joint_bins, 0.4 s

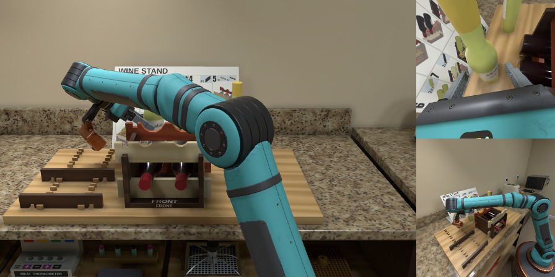R joints -35 21 73 -47 103 -73, 770 301 1034, 19 -74 -64, -97 -25 0, 85. Camera -464 342 1450, 92 -17 -36, -18 -98 0

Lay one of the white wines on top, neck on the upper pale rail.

133 126 138 128 120 130 196
